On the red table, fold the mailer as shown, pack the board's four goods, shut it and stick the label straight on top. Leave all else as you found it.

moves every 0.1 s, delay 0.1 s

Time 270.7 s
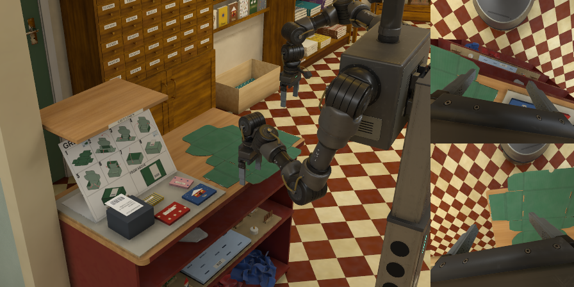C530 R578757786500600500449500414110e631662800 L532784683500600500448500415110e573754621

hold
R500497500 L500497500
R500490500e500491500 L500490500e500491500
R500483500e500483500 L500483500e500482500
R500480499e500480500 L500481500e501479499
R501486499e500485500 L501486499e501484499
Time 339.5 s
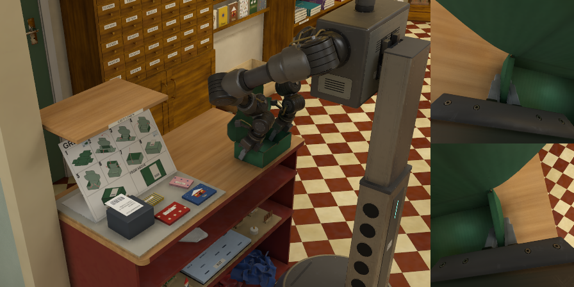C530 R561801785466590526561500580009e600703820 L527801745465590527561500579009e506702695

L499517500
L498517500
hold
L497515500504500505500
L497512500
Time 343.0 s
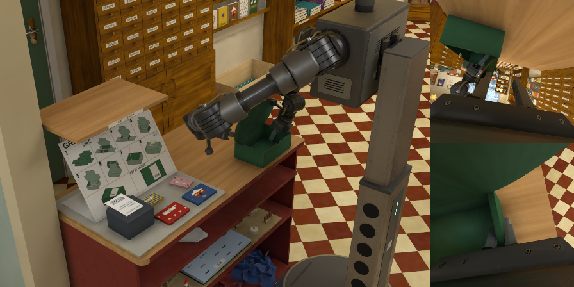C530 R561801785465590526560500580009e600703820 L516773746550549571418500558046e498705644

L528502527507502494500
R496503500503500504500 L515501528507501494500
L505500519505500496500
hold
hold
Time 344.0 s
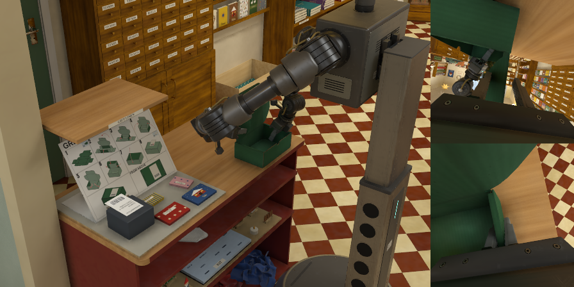C530 R561801785465590526560500580017e600703820 L524773755556537574421500561047e502712652

R498515500 L474500459499500501540
R498516501 L475497452496500503535
R497516501 L481493447491500507500e489470456
L487488444487500510500e490462451
L491486442485500512500e493459451
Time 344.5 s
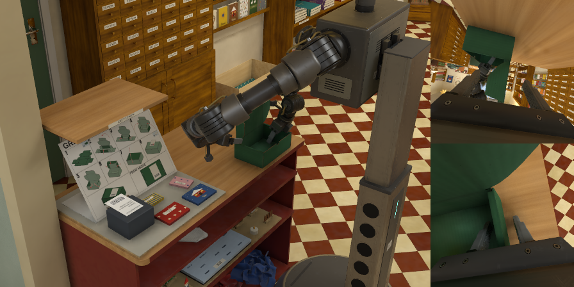C530 R561802785467591524560501580046e600702821 L515771733553547570420499561095e499704637

R497507502 L487488443484500512500
R499496500 L478493444483500512500
R503483497506501505500 L467498447483501512500
R510469491 L461501449483501513500
R515461490501504503500e494496497 L459503451484501513500
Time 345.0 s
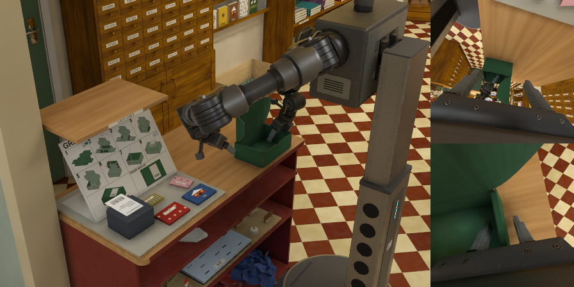C530 R562798784465590527560500580046e600703821 L505767704541574554420500561095e498686617

R519459494495510503500e487481501 L457505450484500512500
R518464501490517502500e485467509 L455505450484500512500
R517474508486522501500e494462518 L455505452484500512500
R516480512483525500500e512468527 L455505451483500513500
R516483512482525500500e527478533 L456504452483500513500
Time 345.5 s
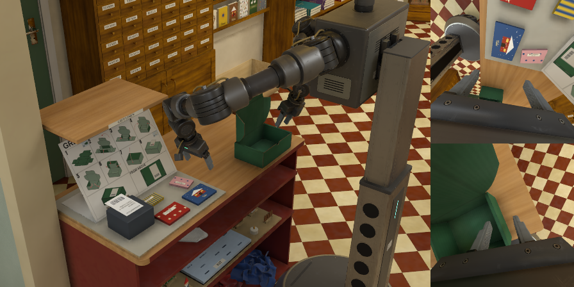C530 R571781783468592521577513563046e597693824 L484769679523592531421500561095e497676612

R517483512482525500500 L457503451483501513500
R516483511482525500500e544490532 L456502451484501513500
R515483511482525500500e549493530 L461502456486500512500
R514484511482524500500 L468502465488500509500
R514486513482524501500 L479502478492500506500
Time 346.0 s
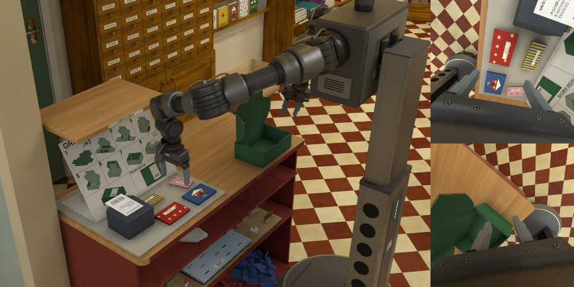C530 R579773789474596504595525518046e614685840 L464770656504600505421500561095e497672612

R514488515482525501500 L490501490
R514491517482525501500
R514493517482524501500
R513494518482524500500
R513496518482524500500
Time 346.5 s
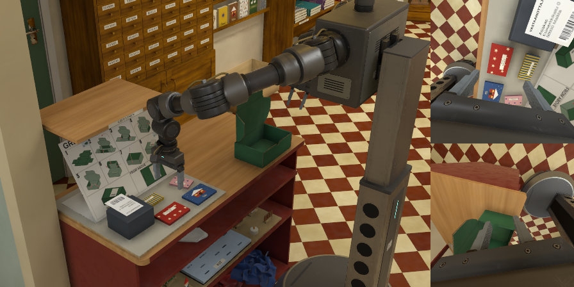C530 R585768797471595486592524469046e642682850 L460770651500600500421500561095e496672612

R510497517485521501500
R509497513488516501500
R505498509492510500500
R502499504496505500500
R500500501
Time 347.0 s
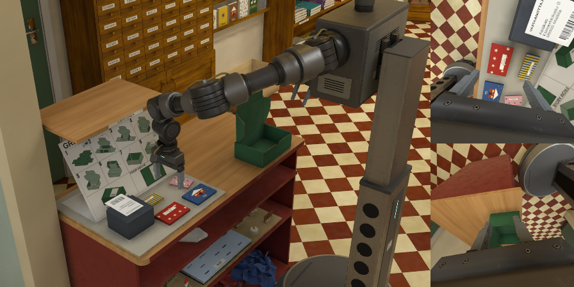C530 R589766804466590475579514441046e662680852 L461770652500600500421500561095e496672612

hold
hold
hold
L501513499500500500497
L502528498
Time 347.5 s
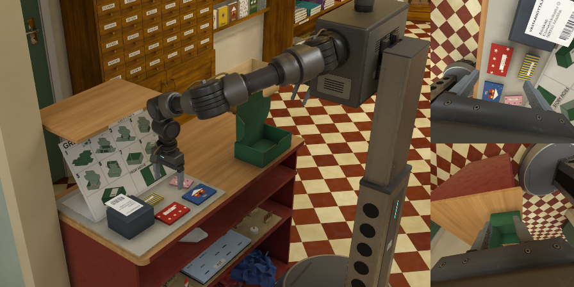C530 R589766804465590475579514440046e663680852 L460771652500600500421500561095e496672612

L503544495
L503550495e499521513
L503550495500501501500e500522514
L502544497e500524516
L501534498
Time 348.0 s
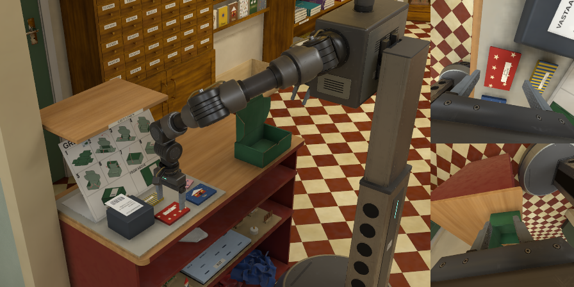C530 R589766804465590475579514440046e662680852 L462793650500600500422500562092e496681618

L500525500
L500514500
hold
hold
hold
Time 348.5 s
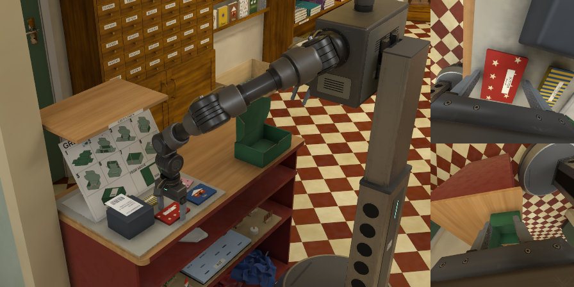C530 R589766804465590475579514440046e662680852 L462802649500600500422500562092e496688622

hold
L500500500500500500480
hold
hold
hold
hold
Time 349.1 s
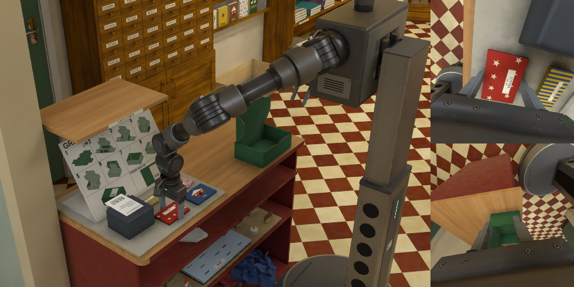C530 R589766804465590475579514440046e662680852 L462802649500600500422500562075e496688622

hold
L500492500
L500478501
L507466507
L520462516
L532469527
L540480534
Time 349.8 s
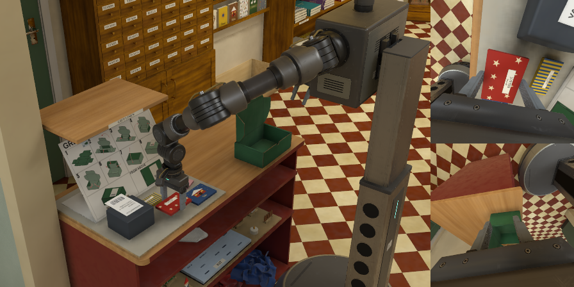C530 R589766804465590475579514440046e662680852 L465791652500600500422499562075e497682617

L545490539
L547494540
L547494540e493506521
L547493540
L546493540
